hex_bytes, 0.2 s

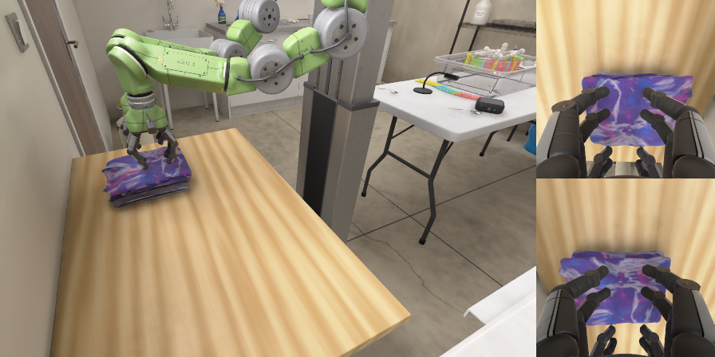R -354 403 788, 0 100 0, 89 0 45, 46, tips 19 -31 146, 18 31 147, -18 31 147, -18 -31 147. L -297 403 676, 0 100 0, -89 0 -46, 45, tips 19 31 147, 18 -31 147, -18 -31 146, -18 31 147. Base. Camera 518, 1 57 82, 100 -1 0

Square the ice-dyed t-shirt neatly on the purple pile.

80180F808800800800A7C80081E8098007D78008007D88008008288017FB7FD808800800800AA97FA7D18078008247FC8008187F78007D97F8800800800
